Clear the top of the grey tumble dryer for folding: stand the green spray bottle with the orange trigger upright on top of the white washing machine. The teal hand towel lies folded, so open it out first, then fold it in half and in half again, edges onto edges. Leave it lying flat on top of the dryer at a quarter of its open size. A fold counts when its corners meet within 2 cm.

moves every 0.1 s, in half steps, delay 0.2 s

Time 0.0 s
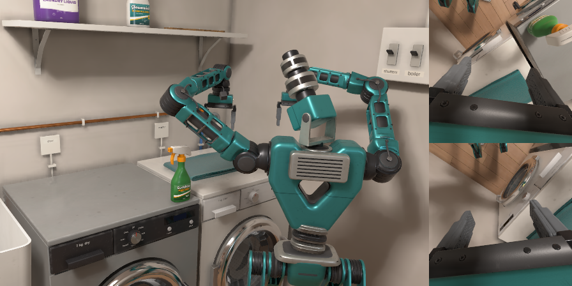C514 R582575644500600500400500508094e650533617 L510579635500600500400500508094e472543574

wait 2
L499500504503502500500
L498500509506504502500
L495500514510508503500e502498491
L493498520515512504500e502498487
L491496526521516506500e501500486
L490494533524520508500e499500484
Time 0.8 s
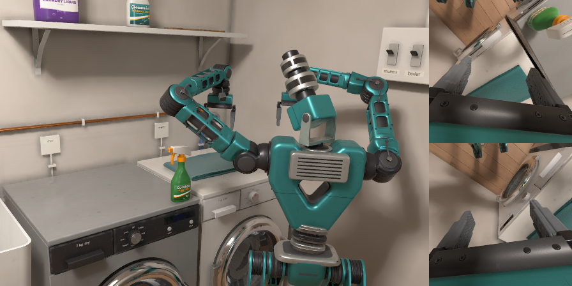C514 R582575644500600500400500508094e650533617 L509579637499600506401498513094e472543574

L488490536527524510500e499500482
L485486541532526514500e500502477
L484480545537530517500e501504476
L483472547539534521500e500504473
L481464548540538527500e502504471
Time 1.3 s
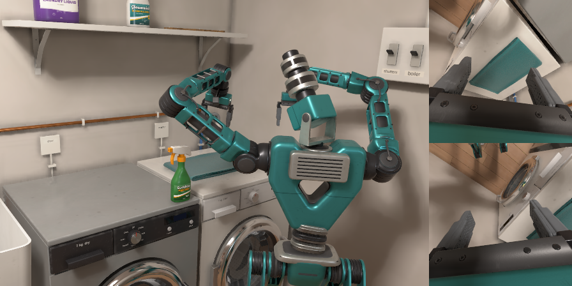C514 R582575644500600500400500508094e650533617 L505576647493594533407483531094e472543569

L480454547541542535500e501506468
L481446546545544543500e501508466
L485436544546546549500e500510463
L490426537547546557500e500512463
L495420526548546566500e500516460
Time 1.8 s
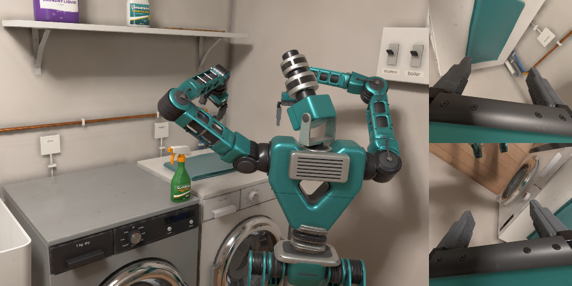C514 R582575644500600500400500508094e650533617 L500564660487570570436440548094e473545561

L502414517548546573500e501518458
L512410507547544580500e501520458
L522410494550542587500e501526458
L534416481551538595500e499530457
L545422466552534601500e501530458
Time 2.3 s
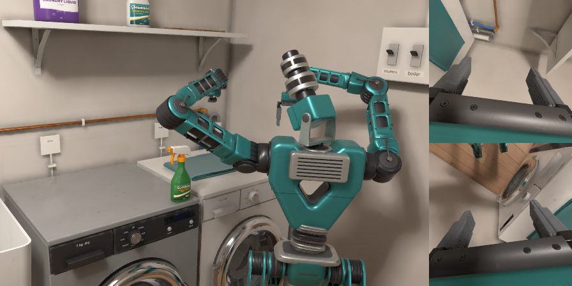C514 R582575644500600500400500508094e650533617 L501541665492522597511403523094e473549551

L557432453552530604500e501534458
L567446440555526606500e500538460
L571462431559524609500e500544463
L567478427561522603500
L536486435555522576500
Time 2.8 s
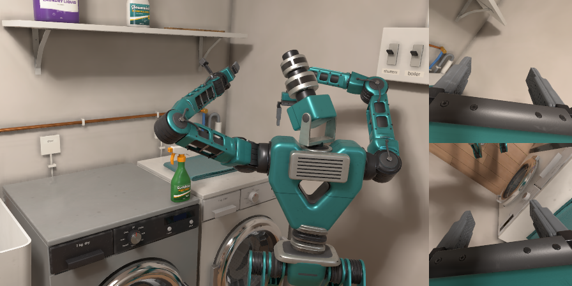C514 R582575644500600500400500508094e650533617 L516522653524478595586460469094e473557539

L482490457535524533500e490548487
L417490488508528486500e483544502
L373504513483530455500e480540513
L358526524471528446500e482536514
L358550526465526447500e482534517
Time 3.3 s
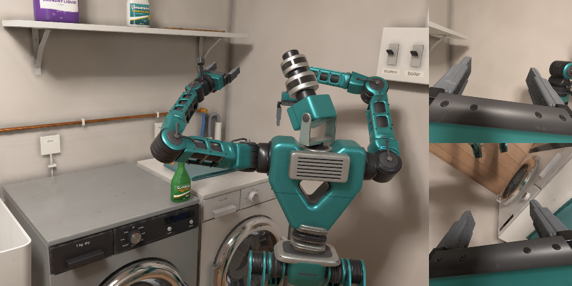C514 R582575644500600500400500508094e650533617 L511519642552461576583503445094e471571534

L365572527461526449500e483532520
L375594524456524452500e486532515
L386612515456520462500e488528516
L398624499464514481500e490528513
L410632480478506506500e495532504
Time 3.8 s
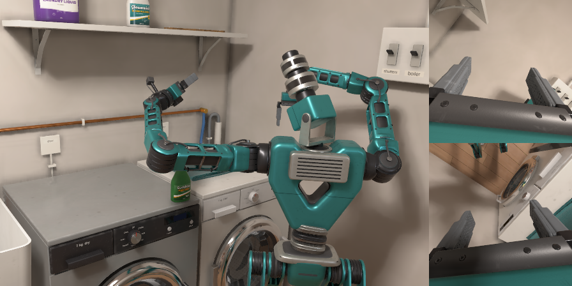C514 R582575644500600500400500508094e650533617 L474538648552464577556446437094e467580538

L421634461493502530500e498534499
Re500504500 L435632447504500548500e502532497
L449626442508500553500e504532495
L459616437510504550500
L471612436509508544500
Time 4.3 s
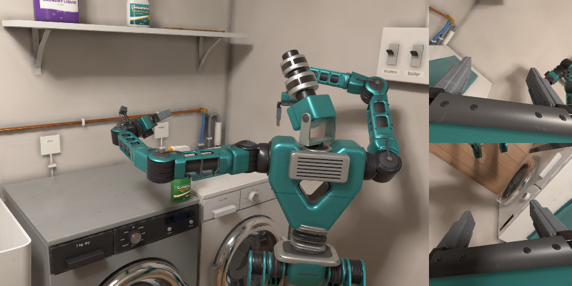C514 R582575644500600500400500508094e650533617 L452574639560484578564451441094e466589539

L479608434507510540500
L486600435507512535500e500526500
L491590436506514529500e502528501
L495582439505516524500e504524501
L499572444504514518500
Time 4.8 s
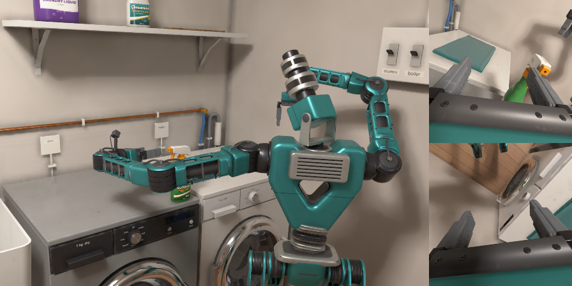C514 R582575644500600500400500508094e650533617 L445604621569502572572483432094e467597538

L503562450504514515500
L505552454503514512500
L505544459503512510500
L505534466502510507500
L505526474501508506500
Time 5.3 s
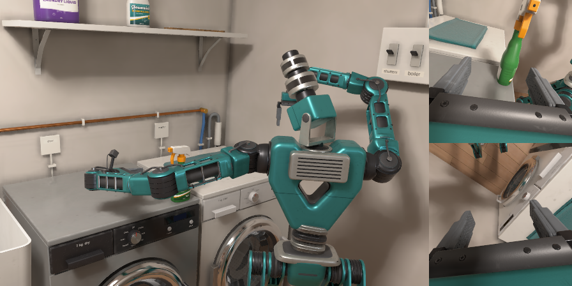C514 R582575644500600500400500508094e650533617 L446622607577510563564497423094e467602538

L503518482500506503500
L501510488502502501500
hold
hold
hold
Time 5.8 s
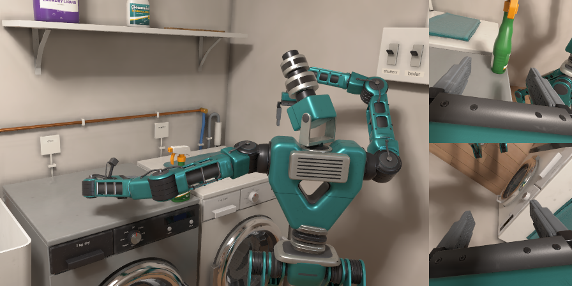C514 R582575644500600500400500508094e650533617 L446627601580512559560500420094e468604538

L532504521500504500500
L562508541500506500500
L574508548500506500500
L573508547500504500500
L565506543500504500500
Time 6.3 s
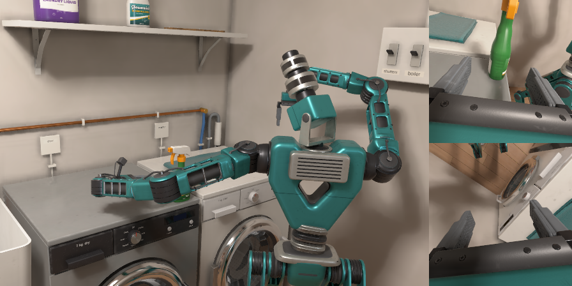C514 R582575644500600500400500508094e650533617 L455628607581512557557500418094e469604536

L559504539e509510492
L554504535e509510492
L549504531e509510492
L547504530
L544504531
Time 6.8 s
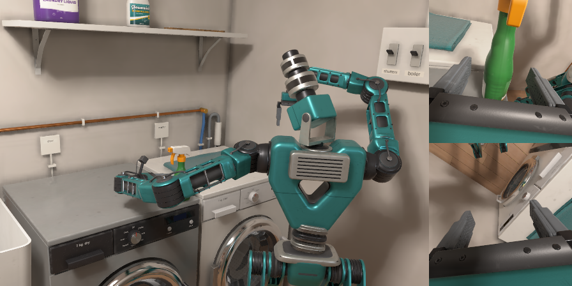C514 R582575644500600500400500508094e650533617 L472629618583512555555500417094e472606532

L528502519
hold
hold
L498500499498500499495
hold
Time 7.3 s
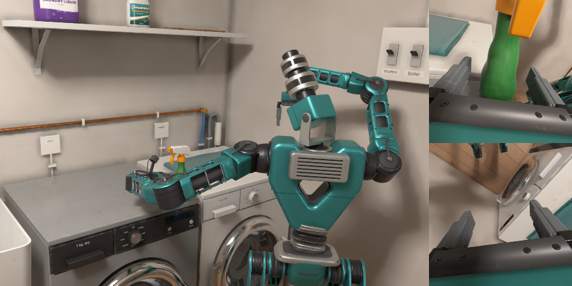C514 R582575644500600500400500508094e650533617 L480630623583512555555500417094e473608532

hold
L500500500502500501495
hold
L499500502500500500495
hold
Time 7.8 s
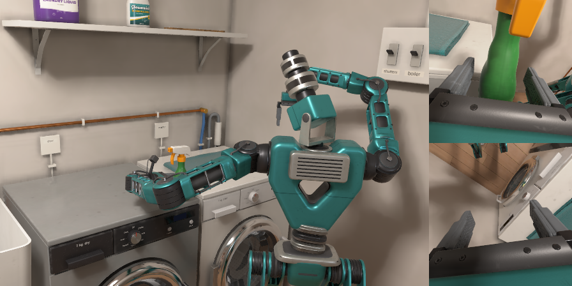C514 R582575644500600500400500508094e650533617 L480630623583512555555500417085e473607532

L500500500500500500495
hold
L500500500500500500495
L500500500
L500500500500500500495
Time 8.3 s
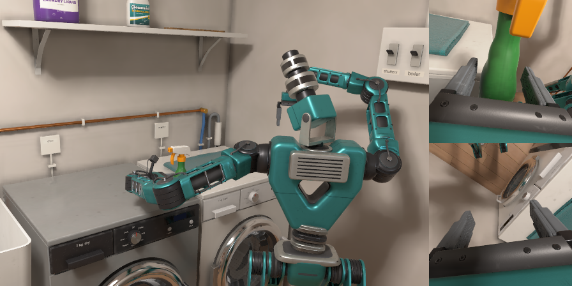C514 R582575644500600500400500508094e650533617 L479630623583512555555500417070e473607532

hold
L500500500500500500495
hold
L500500500500500500495
hold
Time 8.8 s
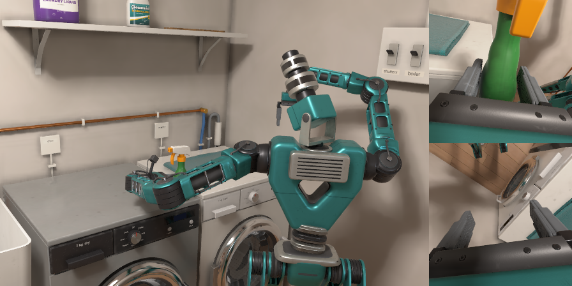C514 R582575644500600500400500508094e650533617 L479630623583512555555500417060e473607532

L500500500500500500495
hold
hold
L500496500
L500478500
L502456501
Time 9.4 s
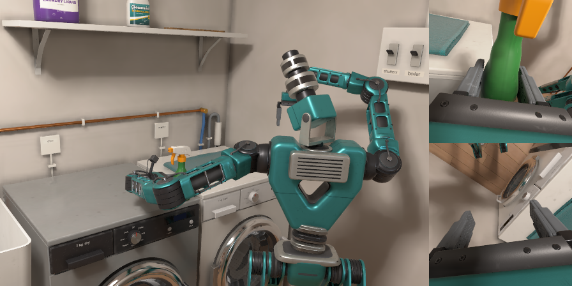C514 R582575644500600500400500508094e650533617 L479630623583512555555500417054e473607532

L503446500
L501448498500500500500
L500466500
hold
hold
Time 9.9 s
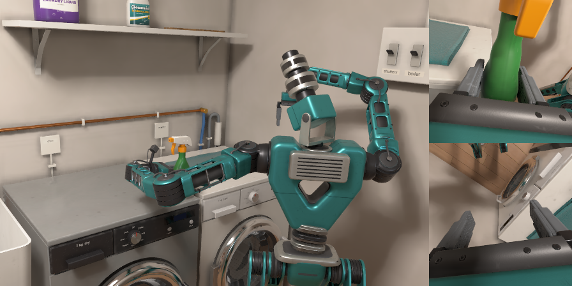C514 R582575644500600500400500508094e650533617 L479619623583513555555500417054e473604530

hold
R495500506499516502500 L498492546500496500500
R490502513496530502500 L495488594500490500500
R488504516495536504500 L495488614500490500500
R488502513496536505500 L496488612500488500500
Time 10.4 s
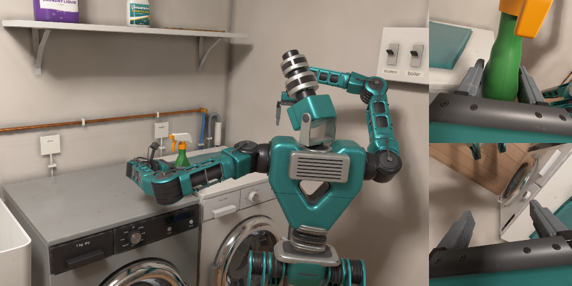C514 R582575645499600499401499516094e649533617 L479618629582512557557500418054e471604533

R488500513496536505500 L500486610500488500500e469498572
R488502516495536504500 L503490610500488500500
R488502516495536504500 L514492608502488501500
R488502513496536505500e486498495 L527494605502488501500
R488502513498536503500e486496495 L535494603500488500500
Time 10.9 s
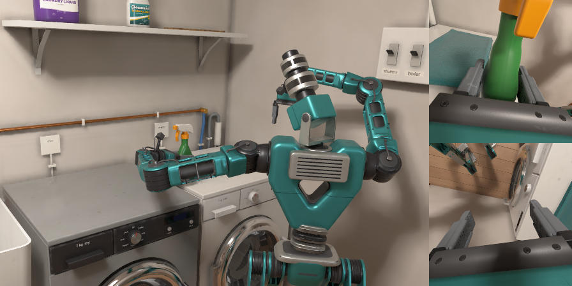C514 R578576649495600496413498549094e646533618 L479616660575512564565500424054e462602552

R488500513496536502500e486500499 L538496603500488500500
R488500516495536504500e489502502 L539498601500490500500
R488502513496536505500e490502500 L541498598500490500500
R488500513496536505500e488500499 L551498593502488501500
R488498513496536505500 L562498584502488501500
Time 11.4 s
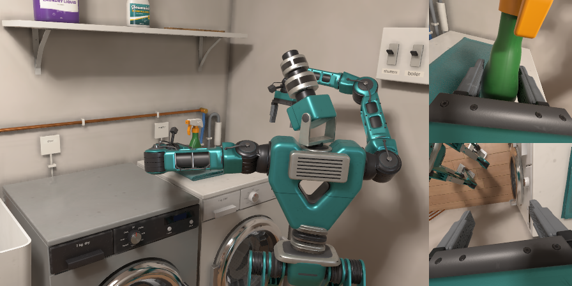C514 R574576653490599494435498576094e642533618 L489615688569512571572499430054e457595574

R488498513498536503500e494500498 L575498573500490500500e512476571
R486498512496536502500e486500499 L585498563500490500500
R484498511495536504500 L596500559500490500500
R485496514496536505500 L597496557500490500500
R486496512501534506500 L594498555502490501500
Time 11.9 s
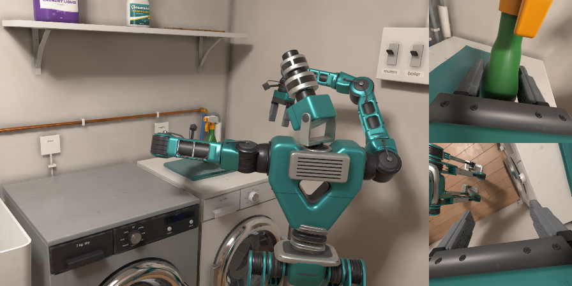C514 R570576657485599495464499593094e639534617 L509615709561512578579500438054e460587595

R485496514502534507500 L593498557502490501500
R485496514502536507500 L590500557500492500500
R485494514502536507500 L589502559500494500500
R484492511502536507500 L585504561501494498500
R484492511502536507500 L583504562501492498500
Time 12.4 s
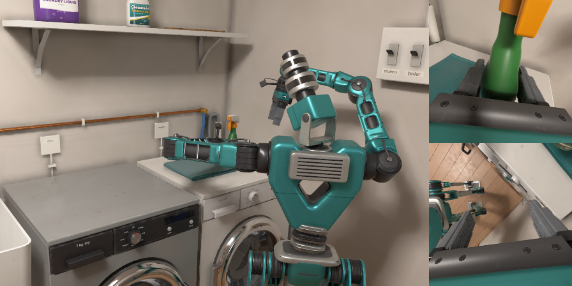C514 R566575661478598501498498600094e637533616 L534616725555513583584500445054e468595613

R484492511502536507500e489488484 L582502564503492500500
R484492511502534507500e488488483 L582502564502492501500
R484492511502534507500e486490485 L582502564502492501500
R486492512502536507500e485494486 L583502562503494500500
R486490512502536507500e484494485 L582504561503494500500
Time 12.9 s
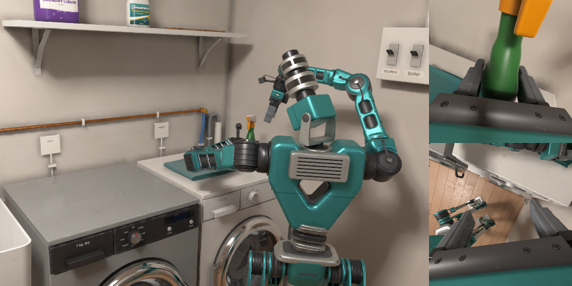C514 R562573664474596511532497595094e634530613 L557618742549513586587500451054e488611631

R484490511502536507500 L577506557500494500500
R484490511502536507500 L555524541500494500500
R486492509502534507500 L529542522
R484492511502534507500e487502498 L510548507
R486492509502534507500e489506504 L503530502
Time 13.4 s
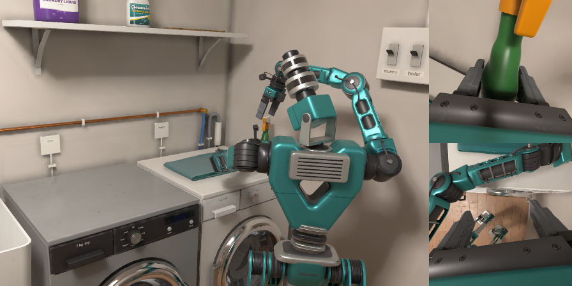C514 R558570667474594522562499578094e629529609 L575624756544513589589500455054e514615643

R491494506502522504500 L503514500
hold
hold
hold
L498504499500500500540
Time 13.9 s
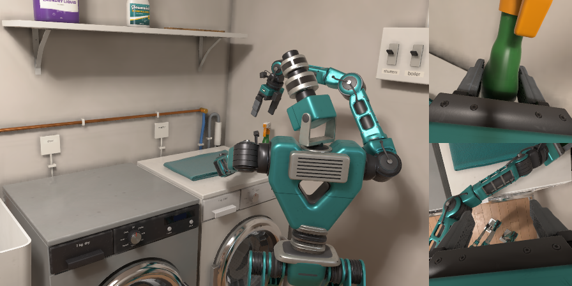C514 R555569669476593529576500565094e626529609 L576629757544512589590500455054e519619642

hold
hold
hold
hold
hold
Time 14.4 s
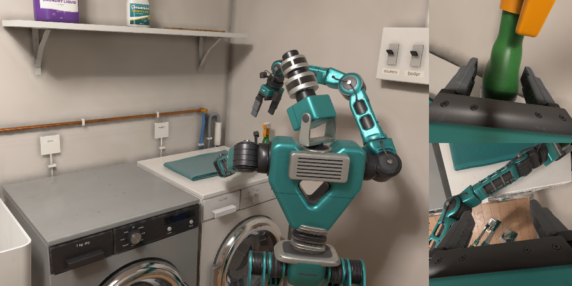C514 R555569669476593529576500565094e626529609 L576630757544512589589500455079e518619642

hold
hold
L492484484500504500500
L479456454500512500500
L470438430500518500500
L469436422500520500500
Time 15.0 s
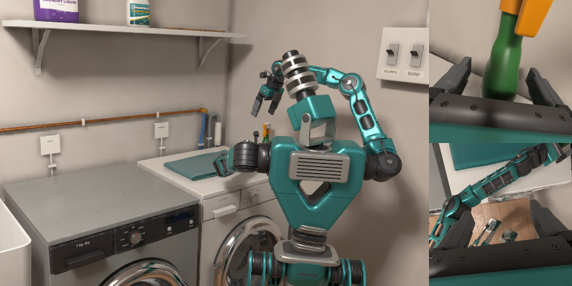C514 R556569669476593529576500565094e626529609 L576629755545512588589500454094e516619642

L472448434499518502500
L478466459495514504500e444432485
L480478477494512505500
R502502501 L482482481494512505500
L480482483495510504500
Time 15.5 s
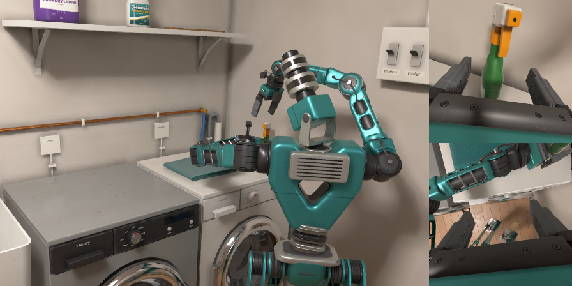C514 R555569669476593529576500565094e626529609 L568614739558514580581500442094e492605636

L479482484495510504500
L478486486492510507500
L472488491491510508500
L469490494490510510500
L469490494492510511500
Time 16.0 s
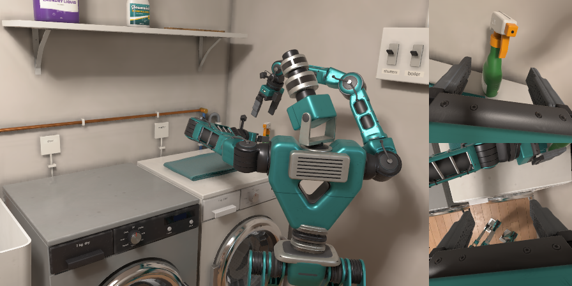C514 R556569669476593529576500565094e627529609 L562609735565520573575500434094e488577635

L470490493493510510500e518454493
L473490492491510508500e506476492
L468492489484508511481e497482488
L459494482477504518500e489480482
L450498477472496521500e486478479
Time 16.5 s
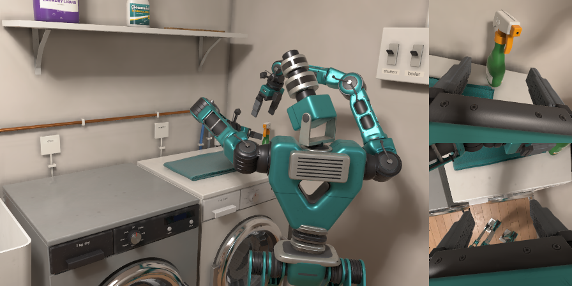C514 R556569669476593529576500565094e627529609 L554606733569531565568501427094e494561633

L454508475467484520500e488474476
R500500500 L460518470464476521500e493474480
L462522467462470524500e498474483
L459524465461466526500e504476488
L455524464460464527500e514476495
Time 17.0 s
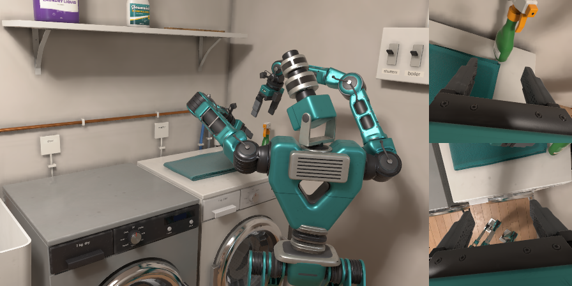C514 R556569669476593529576500565094e627529609 L542607726557559557574494433075e490554627

L453526463457464528500e523480502
L453528463457462528500e529486512
L452528464458460526500e528496519
L453530470462456517500e517512520
L455534477471448506500e498526519
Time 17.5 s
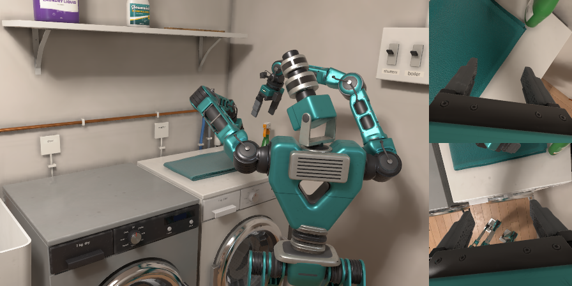C514 R556569669476593529576500565094e627529609 L530614716520589541593495464075e494549626

L456536482477442498500e485538516
L455538487479440494500e484544515
L456540489479440494500e487550518
L457540491480440497500e488554519
L457540491481440496500e490554517
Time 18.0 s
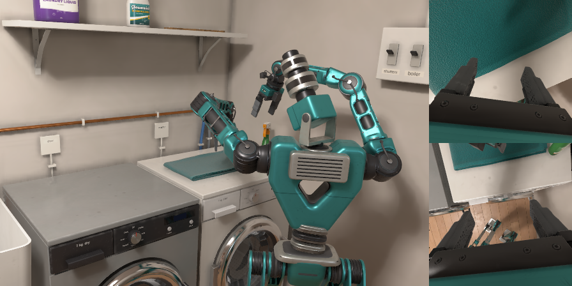C514 R556569669476593529576500565094e627529609 L518623710501598519599496513075e494556631

L457540491481440496500e494554518
L466532492484452495500e498544513
L482516494491476498500e498522506
hold
hold
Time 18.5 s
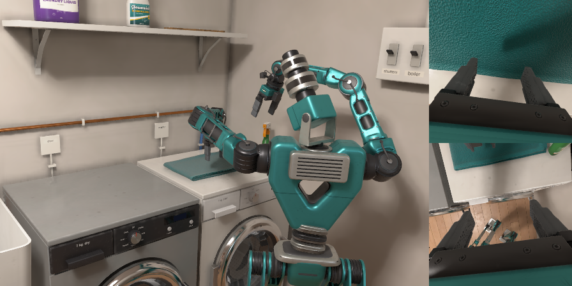C514 R555569669476593529576500565094e627529609 L506633707500600501578499563075e492570635

hold
R500500500 L500530500
L500554500
L500542500
L500514500
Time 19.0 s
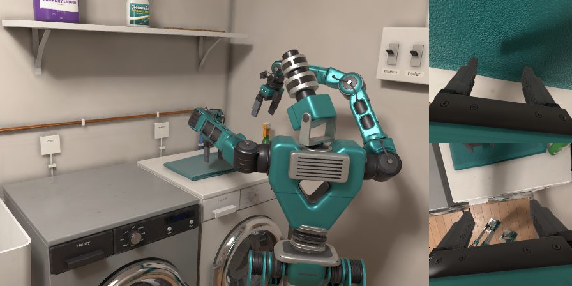C514 R556569669476593529576500565094e627529609 L506636707500600500576500565075e491572635

hold
hold
hold
L500504500
L500510500
L500512500
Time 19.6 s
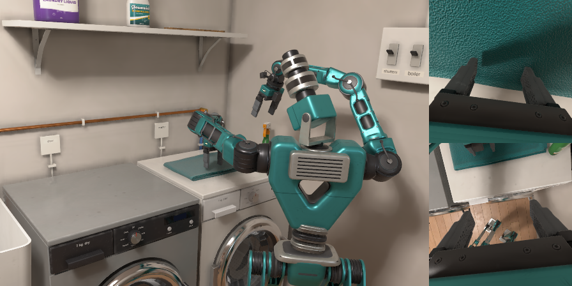C514 R556569669476593529576500565094e627529609 L506641707500600500576500565075e491574636

L500512500
L502510501
L500512500
L500512500
L500512500
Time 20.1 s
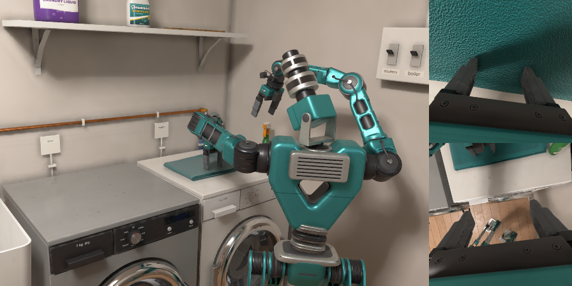C514 R556569669476593529576500565094e627529609 L506644707500600500576500565075e491576636

L500512500
L500514500
L500498500
hold
L500502500
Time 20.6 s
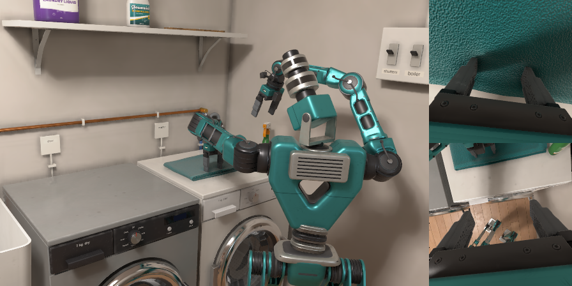C514 R556569669476593529576500565094e627529609 L506646707500600500576500565075e491577636

hold
hold
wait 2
L501504496
L506504475
L510502453
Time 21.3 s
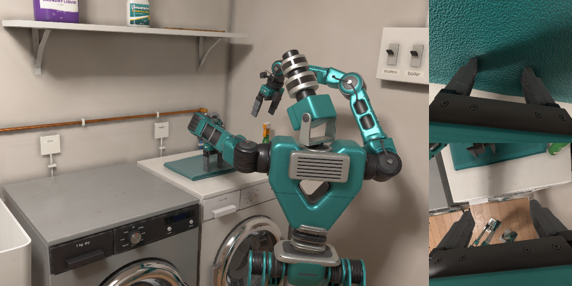C514 R556569669476593529576500565094e627529609 L506646707500600500576500565075e491576636

L511502441
L513502440
L513502440498500499500
L513504440e461504461
L513504440e463510463
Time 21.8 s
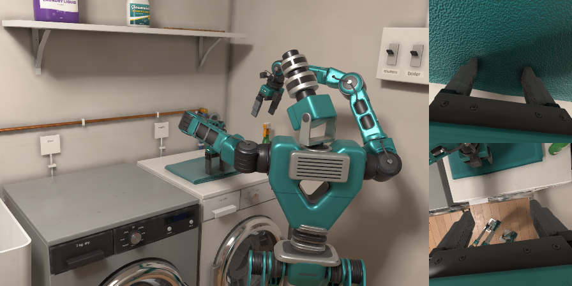C514 R556569669476593529576500565094e627529609 L509646694500600501576500565075e482574629

L513502440
L514502438
L511502441
L507502463e483516480
L502502487e490526493
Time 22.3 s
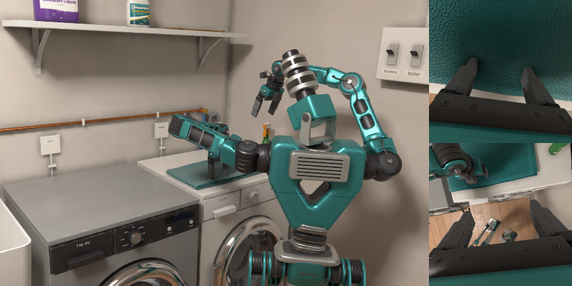C514 R556569669476593529576500565094e627529609 L512646679500600501576500565075e473574619

Le492530497
Le494530498
Le497526500
Le495526496
L503488502500500500490e500518503
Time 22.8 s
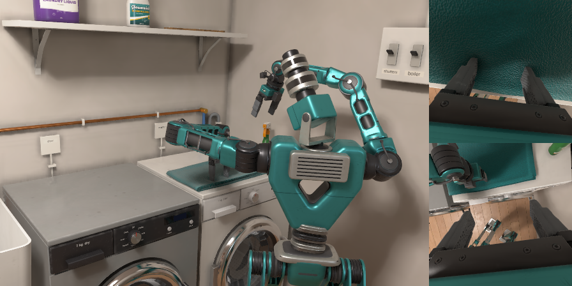C514 R556569669476593529576500565094e627529609 L513646676500600500576500565075e470581616

L513460510500500500490e506504509
L535448523500500500490e521486528
L561464543500500500468
L577482557
L583490559
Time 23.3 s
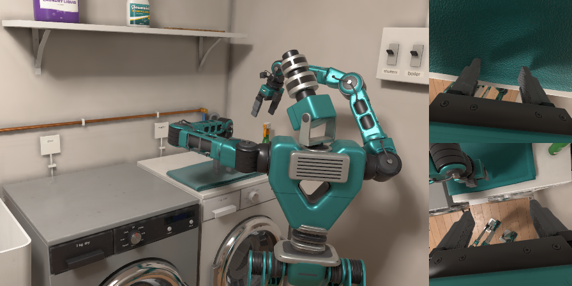C514 R556569669476593529576500565094e627529609 L518638679500600500576499565065e472583619

L581488558
L581488558502500501500
L583490559
L581490558
L580490560
